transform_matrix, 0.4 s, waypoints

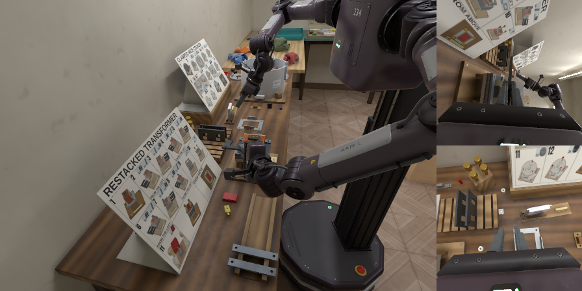R 442 -256 144, 48 -13 -87, -27 -96 0, 22. L 460 147 174, 25 -94 -23, -7 -26 96, 6. Base. Camera 514 775 629, 3 -82 -57, -100 0 -6
right matrix: 0.834 -0.268 0.483 0.442 -0.233 -0.963 -0.132 -0.256 0.501 -0.002 -0.866 0.144; gripper: 0.022
left matrix: 0.966 -0.069 0.250 0.460 0.225 -0.257 -0.940 0.147 0.129 0.964 -0.233 0.174; gripper: 0.006
base: 0.000 0.000 0.000

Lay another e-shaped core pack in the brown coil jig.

right matrix: 0.834 -0.268 0.483 0.442 -0.233 -0.963 -0.133 -0.256 0.501 -0.002 -0.865 0.144
left matrix: 0.969 -0.015 0.246 0.435 0.245 -0.042 -0.969 0.150 0.025 0.999 -0.037 0.116; gripper: 0.000
